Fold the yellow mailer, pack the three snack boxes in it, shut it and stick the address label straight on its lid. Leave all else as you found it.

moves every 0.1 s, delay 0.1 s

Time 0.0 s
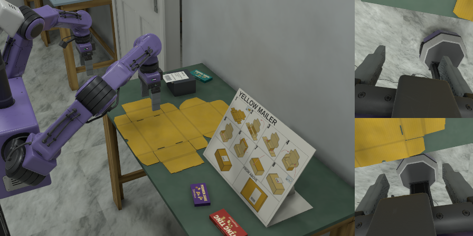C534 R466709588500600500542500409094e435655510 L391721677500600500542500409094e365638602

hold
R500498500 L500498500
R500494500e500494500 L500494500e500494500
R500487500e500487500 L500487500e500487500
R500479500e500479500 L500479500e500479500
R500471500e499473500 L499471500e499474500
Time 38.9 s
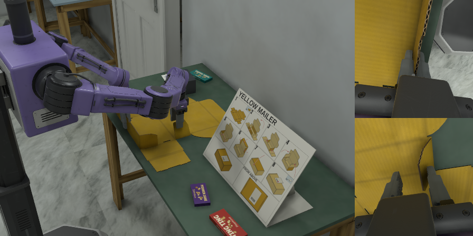C534 R488760627498600505542505409045e474682545 L436768633510597480410501457007e360695684

hold
R494487489501489499500
R487475479503478498500
R480468472504468497500e517488455
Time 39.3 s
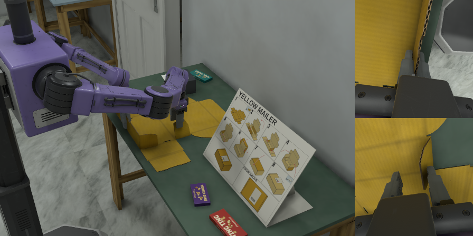C534 R488758626498600505546505411045e474682545 L436768633510597480410501457007e360695684

R474471472505464497500e514491455
R470479476505462497500e509497462
R467487482505462497500e505500470
R465492486505462497500e503501476
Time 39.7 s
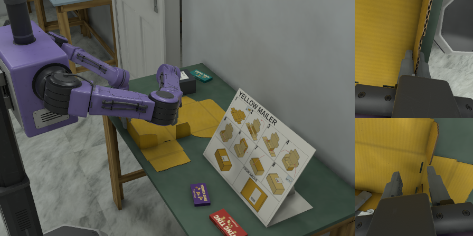C534 R479749617499599511578507438045e479679529 L436768633510597480410501457007e360695685

R463496488505462498500e501503480
R462498488505462497500e500504482
R462498488505462497500e499506484
R463498489505462497500e499505485
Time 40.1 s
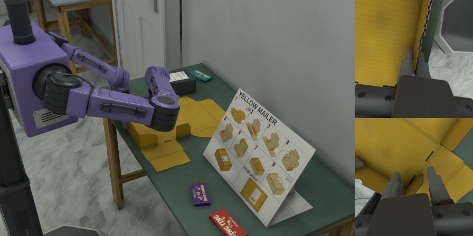C534 R467748614498599515596507473045e479680523 L436768633510597480410501457007e360695684

R462498489505462497500e499505488
R462501490505463497500e498506490
R461504492505463497500e497508494
R462516497504465497500e495514501
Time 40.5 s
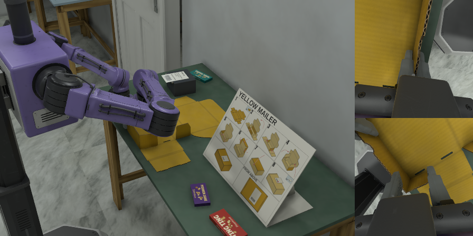C534 R457748611495598519600504508045e479681520 L436768633510597480410501457007e360695685

R464528503504468498500e492521508
R473541505503476498500e490525510
R483548505e489526509
R492546502e490522506
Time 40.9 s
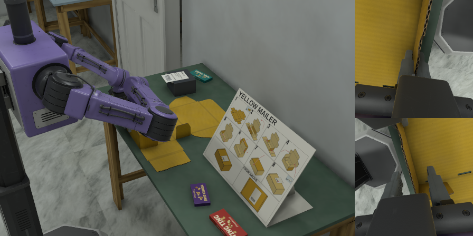C534 R446758612491598520592500540045e477688522 L436768633510597480410501457007e360695684

R497539501e491518504
R499526500
R500514500
hold
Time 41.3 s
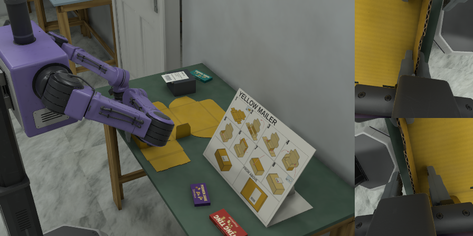C534 R446767612491598520591500542045e475692523 L436768633510597480410501457007e360695685

hold
hold
R501500500500499500460 L500503499500501501538
R501500500500499500460 L500501499
R501500500500500500467
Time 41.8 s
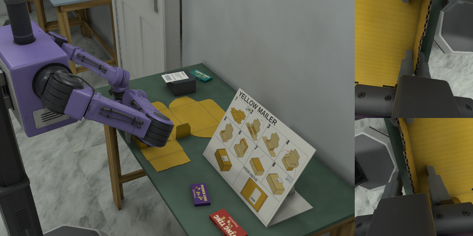C534 R445768612491597520591500542033e474693523 L436768633510597480410501457009e360695684

L500494501e498500500
L497477505e494492506
L495459511500499500500e490483512
L496446522498494502500e487474517
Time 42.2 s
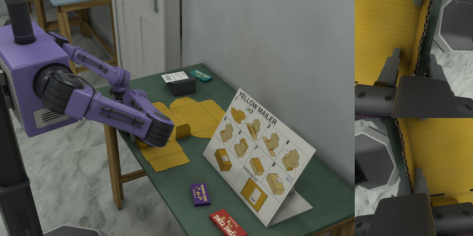C534 R446768612491597520591500542007e474693523 L436767632509597480409500458045e360695685

L497446531496487504500e485472517
R500503500 L502457540493478507500e485475514
R500505500 L506471546490470509500e487481510
L509483550489465510500
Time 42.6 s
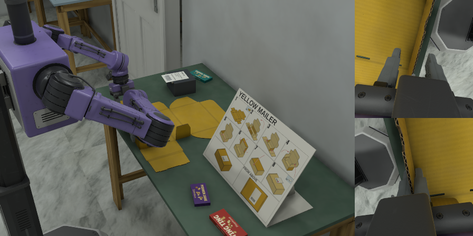C534 R446768612491597521591500542007e474693523 L435750642509597477416495446045e354686690

L512490550488463511500
L516495549488463511500
L520499546488463511500
L524504544489463510500e511501498
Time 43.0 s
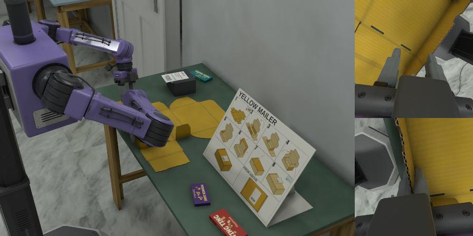C534 R446768612491597521591499542007e474693523 L438747655508595469440480423045e353683691

L528508541489463510500e517506495
L531511540489463510500
L532512539488463511500
L533513539488463511500
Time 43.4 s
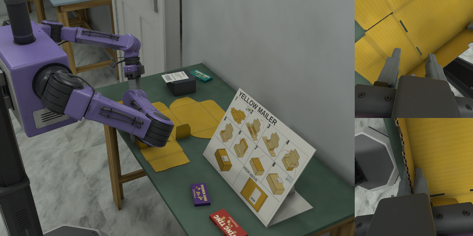C534 R446768612491597521591499542007e474693523 L446748668511592462476465409045e357683690

L534514538489463511500
L533519537490464510500
L531524533491467509500e535510482
L523530523493475506500e530514481
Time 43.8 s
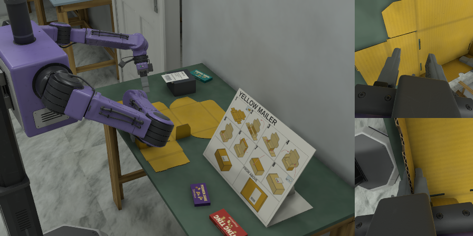C534 R446768612491597521591499542007e474693523 L456752679516588456515453413045e367684687

L515533512e523515482
R500503500502500502500 L507530503e515513487
R500500500504500503500 L504525499
R500498499506500503500 L502521497
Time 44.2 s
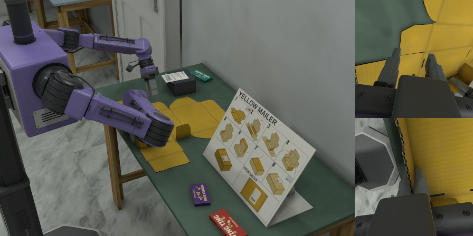C534 R446768612491597520591499542007e474693523 L462761685521586454536449422045e375688682

R500496499507500504500 L503517495
R500496499506500503500 L504512492
L505507489
L506503486
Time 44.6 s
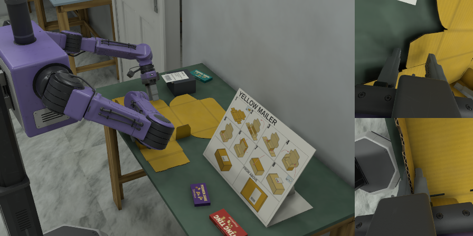C534 R446767612488596526591500542007e474693519 L462767683521586454536450422045e377690679

R500500500 L506501486
R500502501499500500500 L506499488
R500505501497500499500 L505498492
R499507501495500498500 L503498494
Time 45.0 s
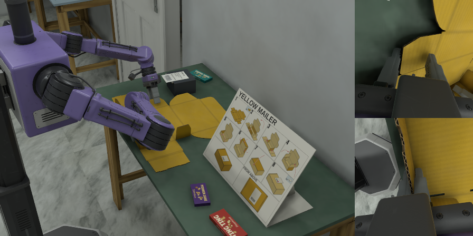C534 R446767612488596526591500542007e474693519 L464767679521587455536450421045e378691679

R499508501494499497500 L503497494500500501500
R499507501 L505491490504500502500
L507483485507500504500
L509477480510500504500e500487508
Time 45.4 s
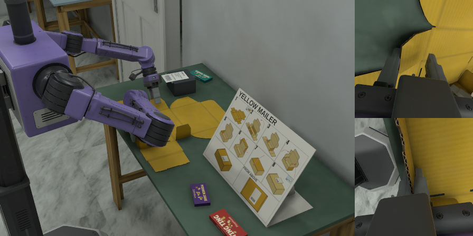C534 R446768612491597520591500541007e474692523 L465767678521587455537451421045e378690679

L511476476510500505500e504487504
L513479473510500507500e512488498
L513484471509501509500
L514491469509502511500
